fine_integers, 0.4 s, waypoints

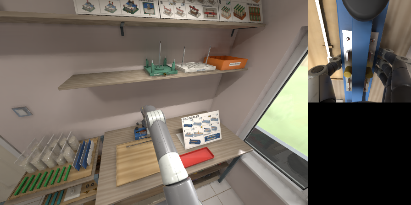R 776 -22 47, 0 -1 -100, 100 -2 0, 84, tips 0 -56 176, 30 51 178, 0 51 178, -30 51 178. Base. Camera 26 128 886, 81 -24 -53, -29 -96 0
77577,-2190,4667,22351,21997,-97,8378,0,-5615,17578,3034,5104,17795,0,5093,17811,-3034,5072,17806,0,0,0

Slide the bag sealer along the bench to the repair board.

77667,437,4752,22361,22100,61,6875,0,-2704,17180,3034,3224,17602,0,3396,17613,-3034,3280,17604,4,0,13
